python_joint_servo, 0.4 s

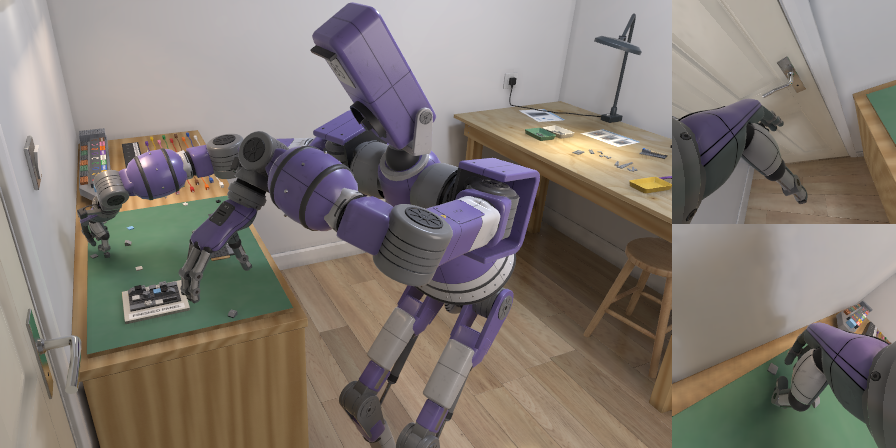R joints 109 67 -86 51 55 -69 76, 515 -678 35, 0 1 -100, 12 -99 -1, 12, tips 17 28 106, 17 66 108, 6 43 74, -10 40 66. L joints 132 16 -78 99 66 -98 79, 532 -39 250, 0 0 -100, -100 0 0, 96, tips 15 12 123, 21 -106 124, 4 -106 125, -13 -107 122. Torso joints 363. Base. Camera 941 692 766, -61 -65 -46, -73 69 0
right.servo_j([1.895, 1.171, -1.500, 0.884, 0.967, -1.200, 1.323])
right.gripper.move(0.012)
right.move_thumb(0.017, 0.028, 0.106)
right.move_index(0.017, 0.066, 0.108)
right.move_middle(0.006, 0.043, 0.074)
right.move_ring(-0.010, 0.040, 0.066)
left.servo_j([2.311, 0.282, -1.354, 1.729, 1.155, -1.711, 1.370])
left.gripper.move(0.096)
left.move_thumb(0.015, 0.012, 0.123)
left.move_index(0.021, -0.106, 0.124)
left.move_middle(0.004, -0.106, 0.125)
left.move_ring(-0.013, -0.107, 0.122)
torso.move(0.363)
base.move(0.000, 0.000, 0.000)

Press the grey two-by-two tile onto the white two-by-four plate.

right.servo_j([1.880, 1.151, -1.500, 0.840, 0.961, -1.177, 1.322])
right.move_ring(-0.010, 0.040, 0.065)
